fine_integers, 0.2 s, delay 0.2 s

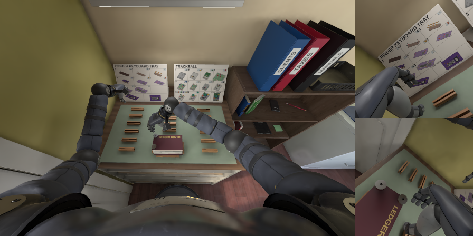R 472 112 108, 0 -10 -100, 2 99 -10, 48, tips 15 15 124, 21 78 125, 4 79 125, -12 79 121, -27 81 109. L 680 339 169, 17 0 -98, -98 1 -17, 48, tips 15 -15 124, 24 -78 126, 6 -78 126, -10 -40 66, -21 -39 59. Base. Head 0 54. Camera 123 0 715, 58 0 -81, 0 -100 0
47175,11173,10836,252,31374,-1558,4797,1527,1544,12408,2085,7822,12527,391,7861,12544,-1237,7893,12145,-2738,8091,10911,68034,33866,16907,-21212,21423,-1883,4836,1526,-1497,12428,2380,-7819,12551,582,-7848,12572,-953,-4019,6569,-2144,-3909,5937,0,0,0,13,9494

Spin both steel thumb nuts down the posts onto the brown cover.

43204,12350,10786,242,31369,-1560,4789,1531,1620,12421,2101,7858,12510,422,7794,12487,-1219,7847,12209,-2737,8114,10923,68040,33872,16888,-21213,21426,-1881,4896,1487,-1448,12460,2377,-7776,12527,585,-7830,12568,-956,-4010,6567,-2106,-3830,5861,-3,-1,1,16,9492
